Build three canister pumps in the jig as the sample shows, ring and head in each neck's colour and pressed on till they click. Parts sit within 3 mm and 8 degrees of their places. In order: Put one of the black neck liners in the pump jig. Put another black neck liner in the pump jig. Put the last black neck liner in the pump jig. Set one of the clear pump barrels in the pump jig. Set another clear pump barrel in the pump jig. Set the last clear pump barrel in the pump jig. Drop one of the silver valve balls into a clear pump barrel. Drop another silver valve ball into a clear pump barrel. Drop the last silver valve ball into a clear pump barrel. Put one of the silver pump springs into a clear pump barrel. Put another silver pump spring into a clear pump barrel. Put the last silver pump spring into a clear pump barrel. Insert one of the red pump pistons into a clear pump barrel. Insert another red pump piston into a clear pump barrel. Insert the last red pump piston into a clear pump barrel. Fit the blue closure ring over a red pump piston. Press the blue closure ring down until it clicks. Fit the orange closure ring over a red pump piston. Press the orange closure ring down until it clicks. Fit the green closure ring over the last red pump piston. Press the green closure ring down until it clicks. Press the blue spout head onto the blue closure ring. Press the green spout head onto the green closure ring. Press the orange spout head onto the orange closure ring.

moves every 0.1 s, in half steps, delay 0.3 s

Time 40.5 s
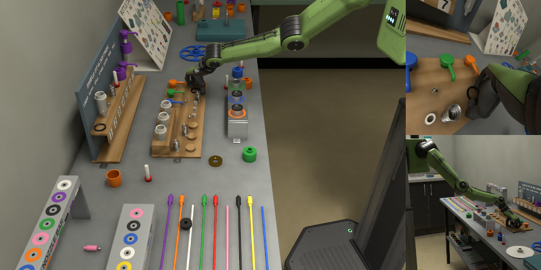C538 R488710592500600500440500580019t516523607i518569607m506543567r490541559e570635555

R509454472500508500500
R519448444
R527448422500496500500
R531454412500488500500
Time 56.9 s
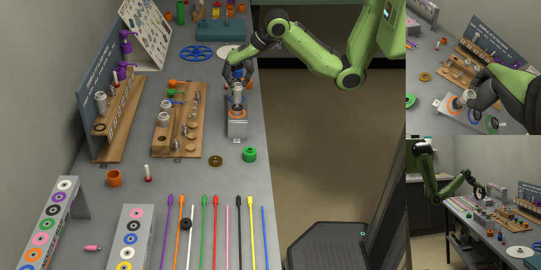C538 R524664529499600503400499510021t515528624i524565625m506564625r490543556e609656528

R500532500
R499538498500498500500
R499544498
R500546500
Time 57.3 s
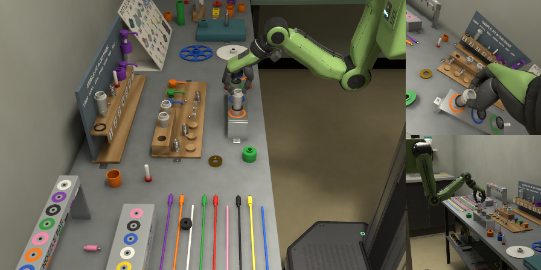C538 R524670529499600503400499509021t515528624i524565625m506564625r490543556e612657527

R500540500
R500526500
R500512500
hold
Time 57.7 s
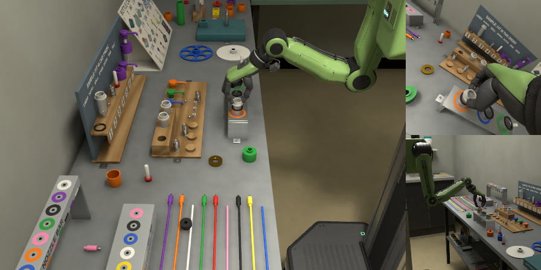C538 R524679529499600503400499508021t515528624i524565625m506564625r490543556e616657527

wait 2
Rt501506499i499496499m500498499
Rt501500500i500499500m500499500
R500498500t500499500i500502500m500502500
Rt500498500i500503500m500503500
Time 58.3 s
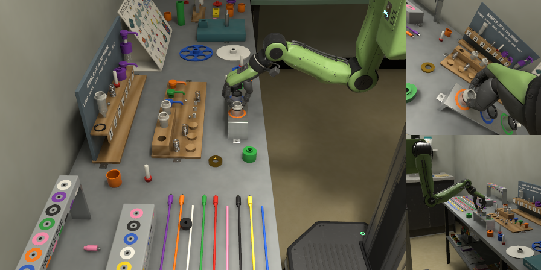C538 R524682529499600503400499508021t515528624i524565625m506564625r490543556e617657527

Rt500497500i500504500m500504500
Rt500496500i500504500m500506500r500499502
Rr500499505
Rr500499506
